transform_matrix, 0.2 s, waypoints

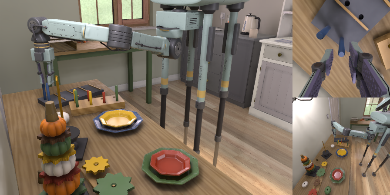R 785 -242 137, 3 0 -100, -70 71 -2, 27. Base. Camera 1159 877 499, -61 -69 -38, -75 66 0
matrix: -0.713 -0.701 0.028 0.785 -0.701 0.713 0.004 -0.242 -0.023 -0.017 -1.000 0.137; gripper: 0.027
base: 0.000 0.000 0.000

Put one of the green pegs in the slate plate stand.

matrix: -0.713 -0.701 0.028 0.778 -0.701 0.713 0.005 -0.224 -0.024 -0.016 -1.000 0.175
